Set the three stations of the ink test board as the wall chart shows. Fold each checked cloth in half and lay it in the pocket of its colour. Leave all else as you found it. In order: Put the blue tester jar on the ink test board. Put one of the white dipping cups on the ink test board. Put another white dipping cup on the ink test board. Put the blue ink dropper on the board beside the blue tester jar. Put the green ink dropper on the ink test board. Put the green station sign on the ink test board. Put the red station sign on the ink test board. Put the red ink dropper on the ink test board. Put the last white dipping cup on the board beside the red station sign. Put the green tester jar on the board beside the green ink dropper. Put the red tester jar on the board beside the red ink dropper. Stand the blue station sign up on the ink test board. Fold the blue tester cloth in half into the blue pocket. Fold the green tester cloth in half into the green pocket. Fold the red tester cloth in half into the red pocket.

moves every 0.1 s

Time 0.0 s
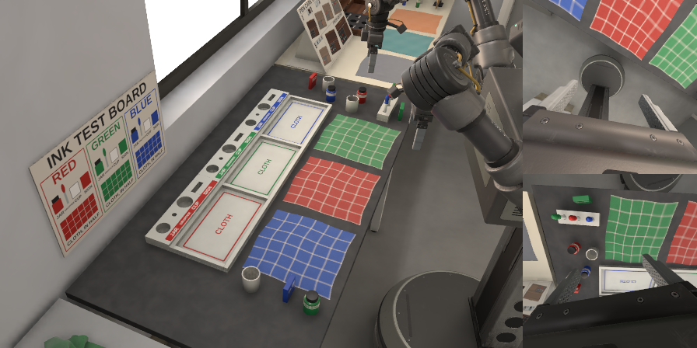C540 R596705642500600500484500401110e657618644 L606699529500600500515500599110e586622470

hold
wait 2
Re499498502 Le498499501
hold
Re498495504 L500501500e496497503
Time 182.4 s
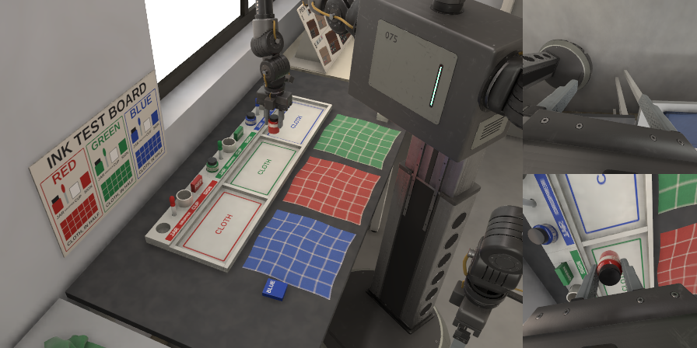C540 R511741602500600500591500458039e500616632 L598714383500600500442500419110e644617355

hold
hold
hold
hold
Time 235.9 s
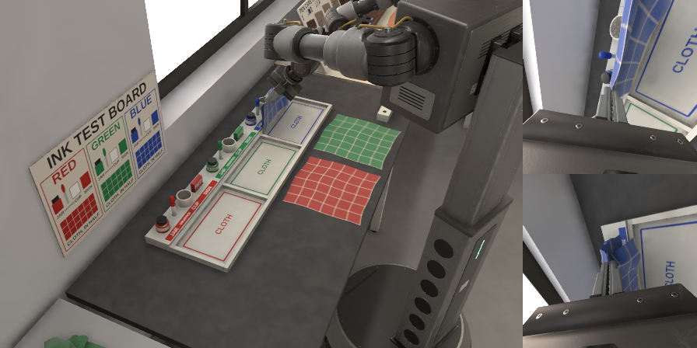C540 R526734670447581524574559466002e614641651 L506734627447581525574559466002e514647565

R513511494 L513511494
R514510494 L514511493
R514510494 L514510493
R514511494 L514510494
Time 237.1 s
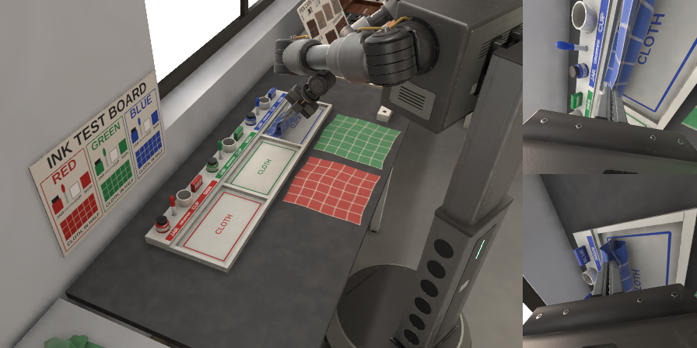C540 R541748663447581524574559466002e625648655 L521748620447581525574559467002e522658565

R512513494e511513501 L512513494e509507502
R512512495 L512512494
R511511495 L512511495
R510510496 L510510496
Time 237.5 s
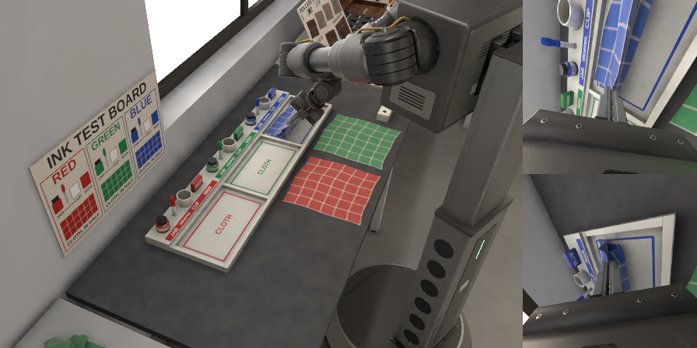C540 R545752661446581524573559466002e628653656 L526752618447581525574559466002e525662565

R507508497 L507508497
R506506497 L505506497
R503504498 L504504498
R502502499
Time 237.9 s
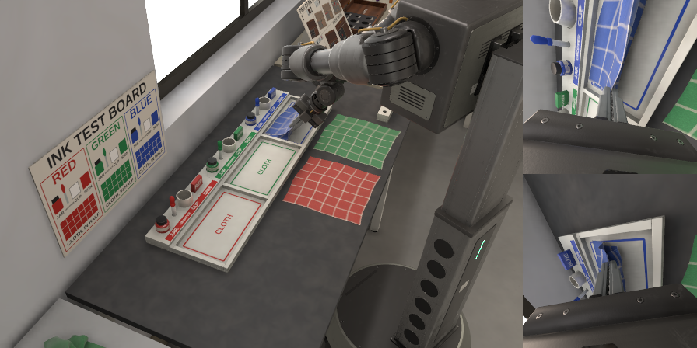C540 R547755660446581524573559466002e630654656 L528755617447581525574559466002e527664565

R501501500 L501501499
hold
hold
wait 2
R504503498 L504502498
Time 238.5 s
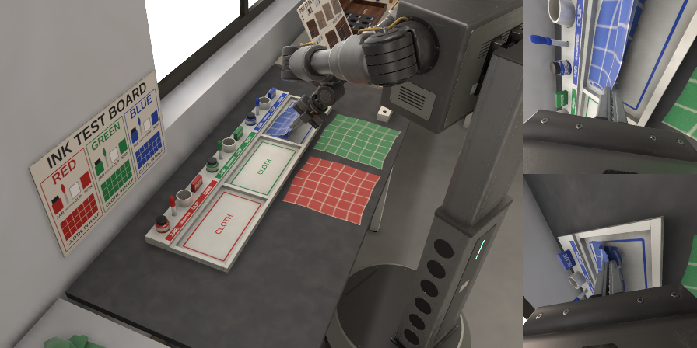C540 R548755660446581524573559466002e630655656 L528755617447581525574559466002e527664565

R508506496 L508506496
R513510495501500500500 L512509495
R514510494 L513511494
R514511494 L514511494
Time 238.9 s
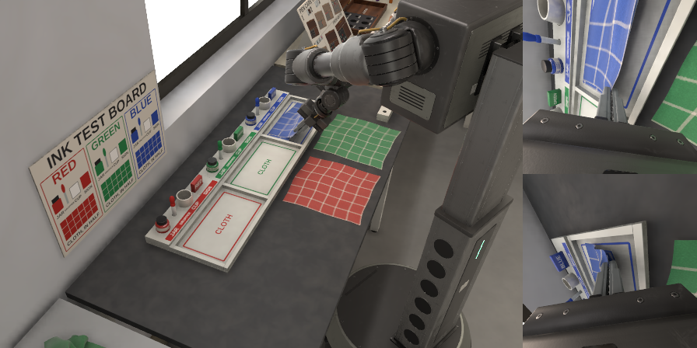C540 R552759658447581525574559467002e633657656 L533759615447581525574559467002e529667565

R512509495 L513509494
R509508495e510509500 L510507495
R507506496e511510500 L507506496
R505503498 L504504498
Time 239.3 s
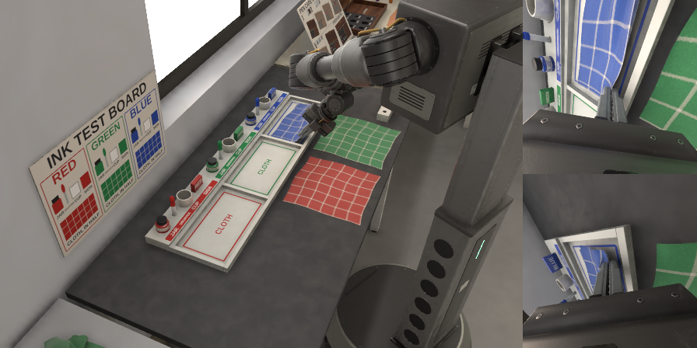C540 R556761656447581525574559467002e636660656 L536761614447581525574559466002e532670565

R503501499 L502502499
R501501499 L501501499
hold
hold
hold
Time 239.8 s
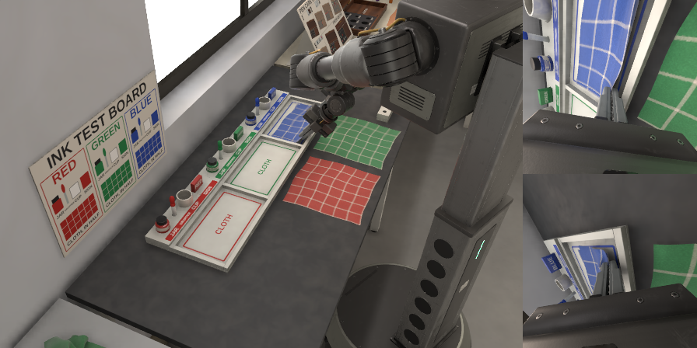C540 R556762656447581525574559467002e637661656 L537762613447581525574559466002e533670564

R499499501500500500510 L499499500500500500510
R499499501500500500513 L498498501499500500513
hold
R499499500 L500499500500500500500
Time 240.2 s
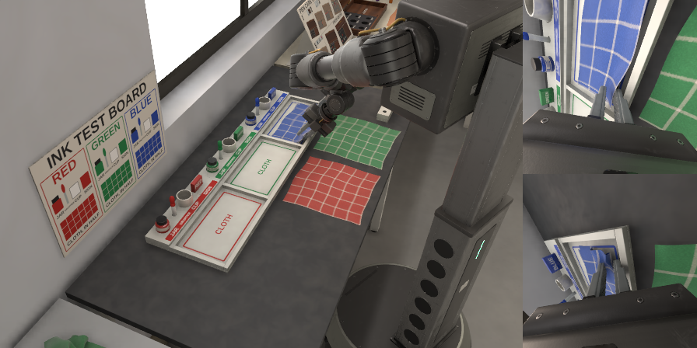C540 R556762656447581525574559467015e637661656 L536761614447581524574559466015e533670565

hold
R500499500500500500504 L500499500500500500504
R501497499 L501497499
R503494498500500500505 L503495499500500500505
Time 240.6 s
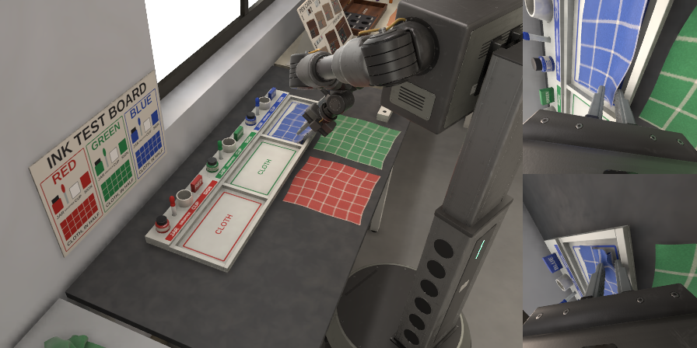C540 R556761656447581525574559467019e637660656 L536761613447581524574559466019e533670565

R504491498 L504492498
R507489497500500500506 L507489497500501500506
R509484496 L509483496
R512480494499500499506 L513479495500500500506e502490507
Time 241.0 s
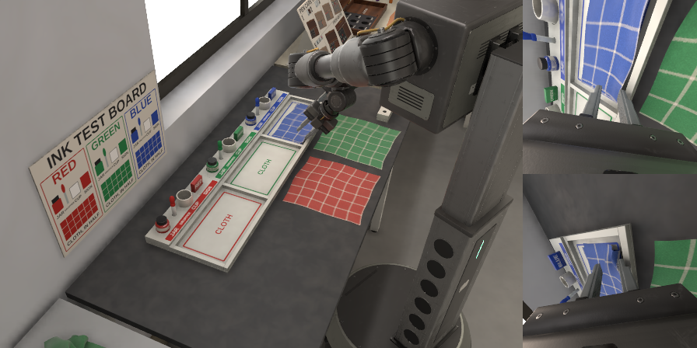C540 R558757656446581525573559467030e640658658 L538757613447581525573559466029e532669565

R513475495 L515475496500500500500e507476517
R512475496500500500500 L512475496e511463525
R507484497 L506483496e510469520
hold
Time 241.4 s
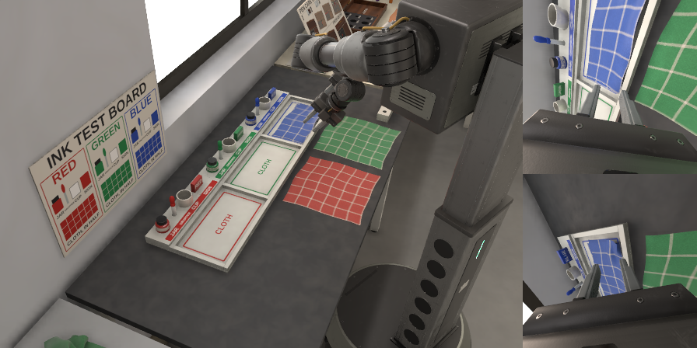C540 R562748654446581525573559466035e644652662 L543748611447581525573559466035e535658572

hold
hold
hold
R506500497498500497503 L506500498499500497503
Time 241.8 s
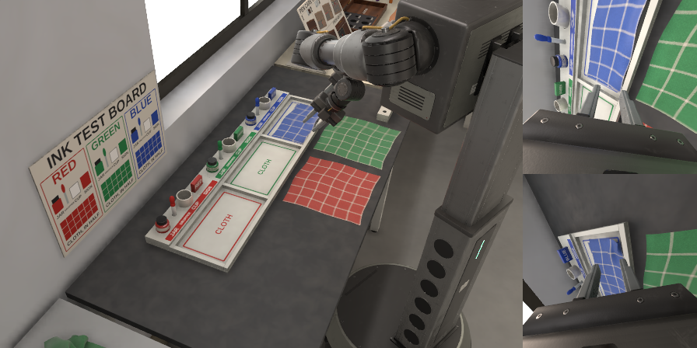C540 R562748653447581525573559466035e644652662 L542748611447581525573559466035e535657573

R513500494497500494506 L512501495498500494507e497493502
R521501491496501490500 L519501491496501490500e496489503
R527502487494501487508 L525502488494501487510e494487503
R533502485493502485500 L531502486492501485500e491491500
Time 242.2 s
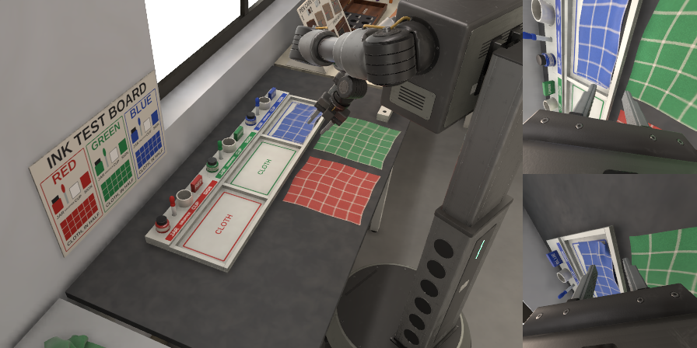C540 R569749650457588520579548463047e644649663 L549749608457588521579548463047e534654573

R536502484492502483503 L534503484492502483503e489498496
R539503483491502482500 L535502484491502482500e488501494
R539503483491502481500 L535504483491502482500e487504492
R538507483491502481500 L535507484491502482500e490508492
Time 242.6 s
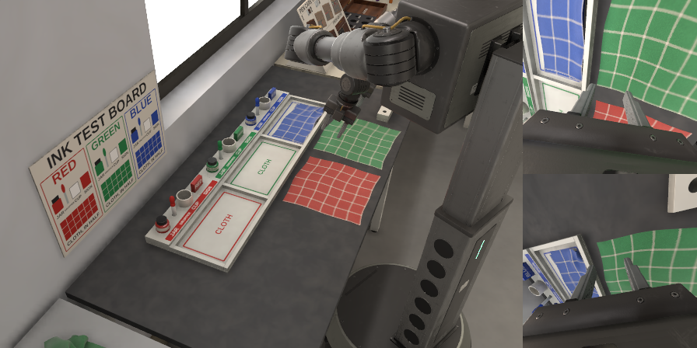C540 R584750644478597511586525456050e642646663 L563750601478597511587524456050e530654572

R536511483491502482500 L533511485491502482500
R532515486493502485500 L529515487493501485500
R526518488495501489500 L523517490495501489500
R518518492497500493500 L516517493
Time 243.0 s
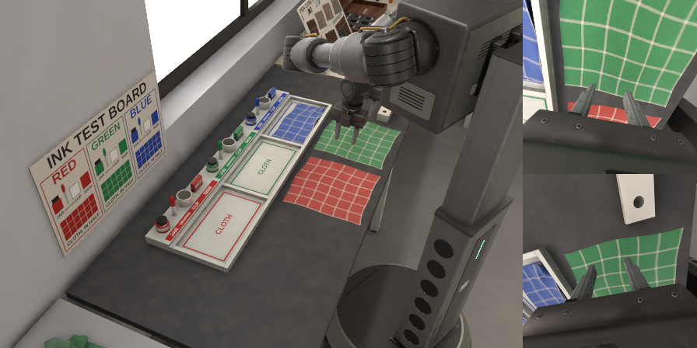C540 R596755638498600501588503453050e640648662 L574755596498600501588502453050e528659568

R511515495 L510514495
R507510497 L506511497
R504506498 L503507498
R501503499
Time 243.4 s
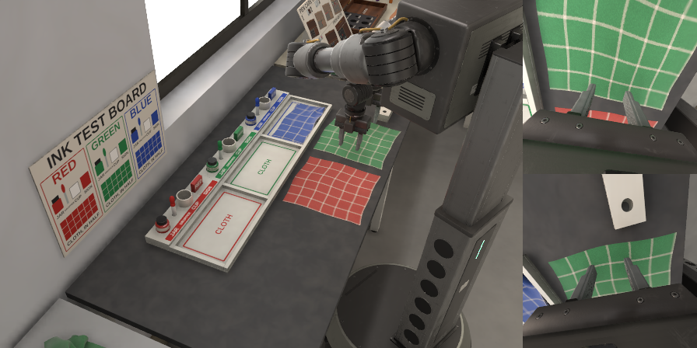C540 R600759637500600500588500453050e640651661 L577760595500600500588500453050e530663568

L501501499
hold
R500500500
L500500500499500500500
hold
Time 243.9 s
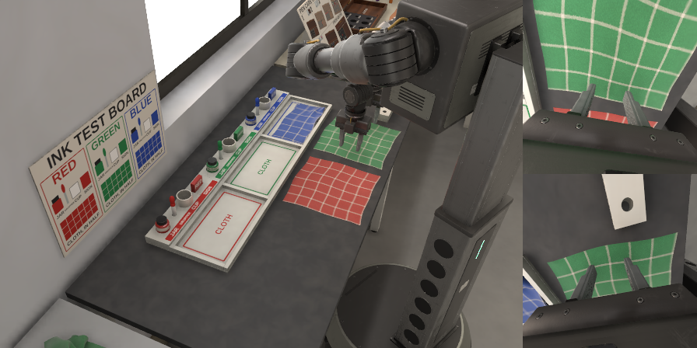C540 R600760636500600500588500453050e640651661 L577760595500600500588500453050e530663568

hold
hold
R501505499e499501499 L500505499
R502510499500501501500e499504498 L500510499
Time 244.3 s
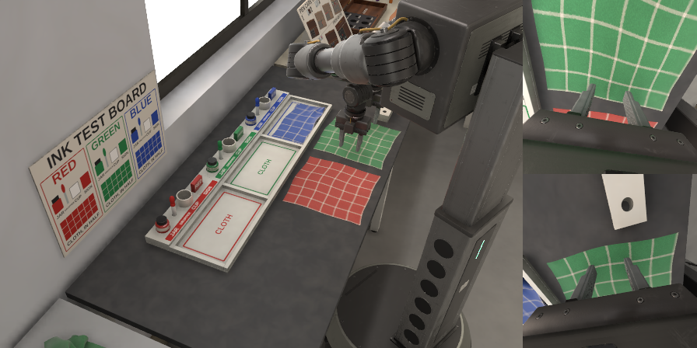C540 R600761636500600500588500453050e640651661 L577761594500600499588500453050e531663568

R502513499e500507497 L501513499
R500511500 L501511501501500500500
R500508500 L501508500
R499505500 L500506500
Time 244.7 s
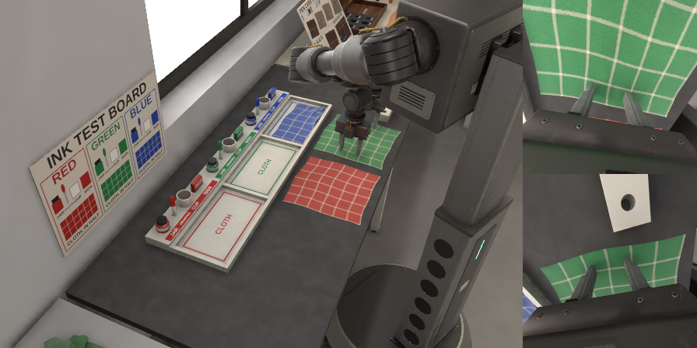C540 R600765636500600500588500452050e640654660 L578765594500600500588500453050e532666567

R500503500
hold
hold
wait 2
R500501500 L499501500
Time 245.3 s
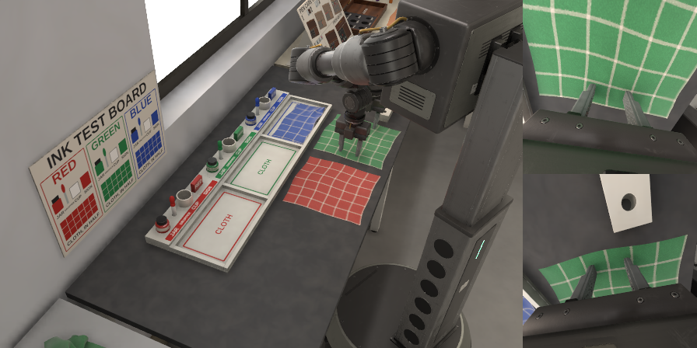C540 R600766636500600500588500452050e640655660 L578766595500600500588500453050e532666566

R500502500 L499503500
R500503499 L500503499
R500503499 L500503499
hold
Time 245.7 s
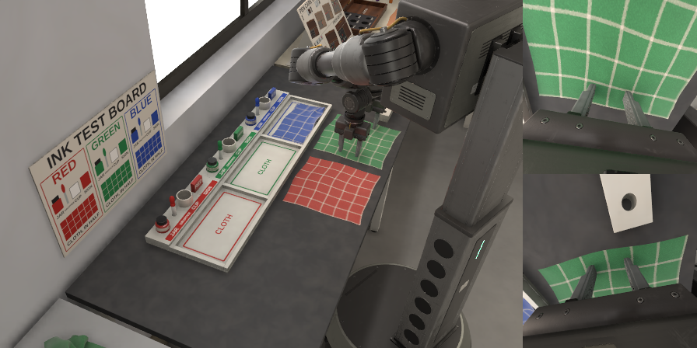C540 R600766636500600500588500452050e640655659 L577766595500600500588500453050e533667566

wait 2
R500503499499500500494 L500503499500500500494
R500502499
hold
L500502500
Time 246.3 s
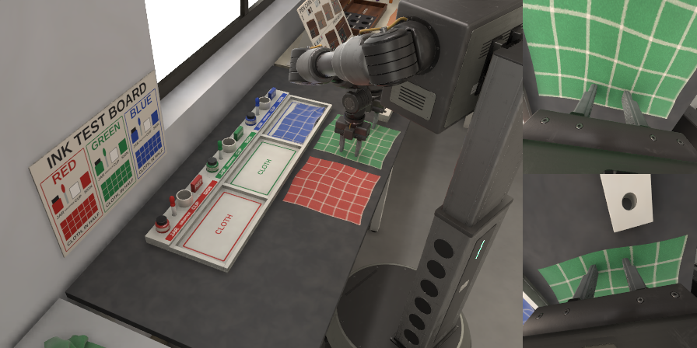C540 R600766636500600500588500452045e640655659 L578766595500600500588500453045e532667566

R500503500500500500500
hold
R500502500500500500494 L499503500500500500494
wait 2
R500503500 L499502500
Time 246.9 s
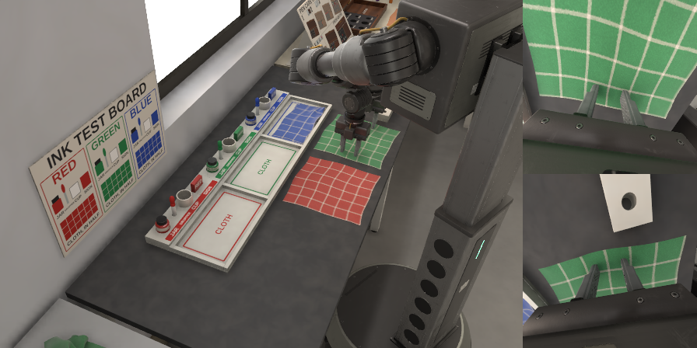C540 R600766636500600500588500453039e639655659 L578766594500600500588500453039e533667566

R500503500500500500495 L499502500500500500495
hold
R500502500 L499503500
hold
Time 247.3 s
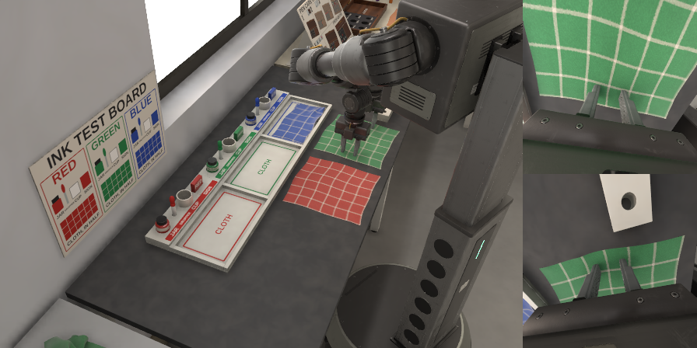C540 R600766636500600500588500453035e639655659 L578766595500600500588500453035e532667566

R500502500499500500494 L499503500500500500494
R500503500
hold
L500502500
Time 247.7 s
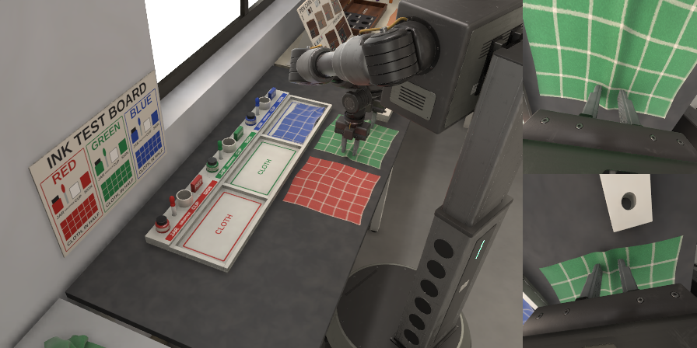C540 R600766636500600500588500453029e640655659 L578766595500600500588500453029e532667566

R500502500500500500495 L500502500500500500494
L500503500
R500503500
hold
R500503500500500500494 L499502500500500500495
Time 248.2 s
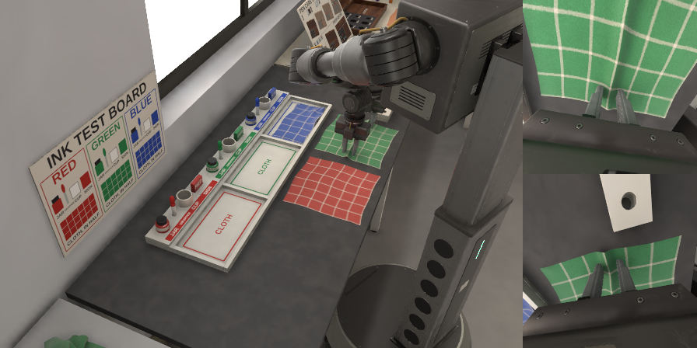C540 R600766636500600500588500453025e639655659 L578766595500600500588500453024e533667566

hold
R500502501 L499503500
hold
R500503501500500500495 L499503500500500500494
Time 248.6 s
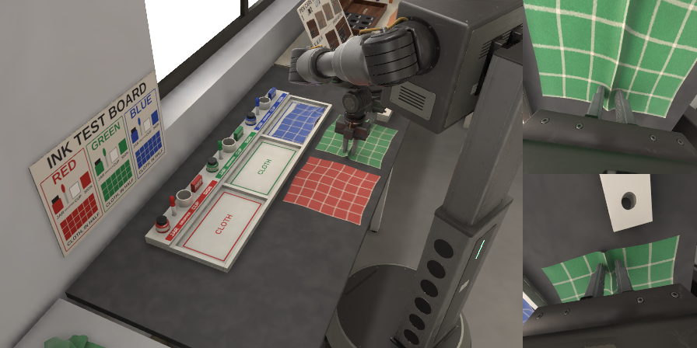C540 R600766636500600500588500453015e639655659 L578766595500600500588500453015e532667566

hold
hold
hold
R500502501500500500492 L500502500500500500493
R500502501500500500492 L500503500500500500493
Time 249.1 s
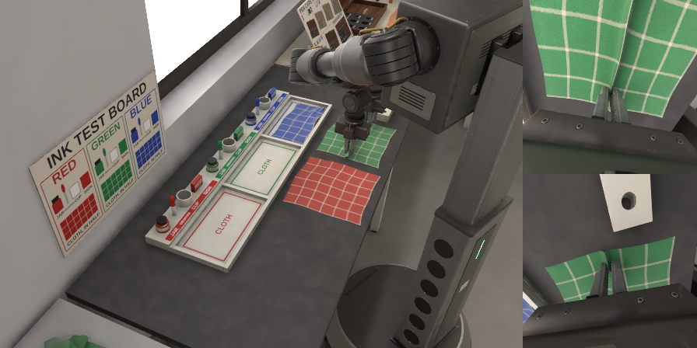C540 R600766636500600500588500453005e639655659 L578766595500600500588500453006e532667566

R500503500500500500495 L500503500500500500495
hold
hold
L500502499
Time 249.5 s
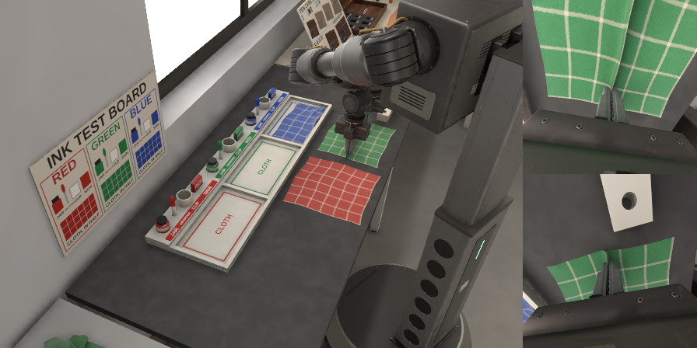C540 R600766636500600500588500453002e639655659 L578766595500600500588500453002e533667566

hold
R500502500
L499503500
hold
R500503500
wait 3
R500500500499500500500 L500500499499501500500
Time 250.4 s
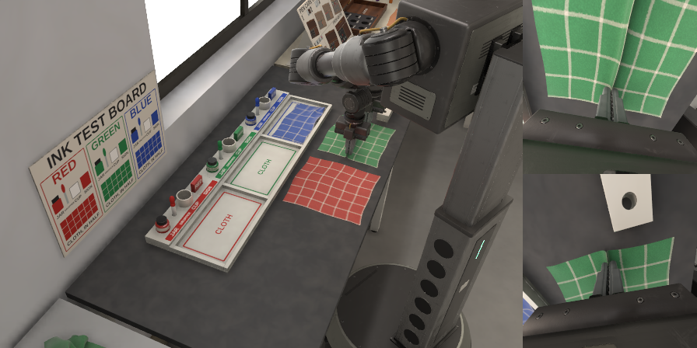C540 R600766636500600500588500453002e639655659 L578766595500600500588500453002e532667566

R500498500 L500498499
R500494501 L500494500
R500490500 L500490500
R500486500 L500486500
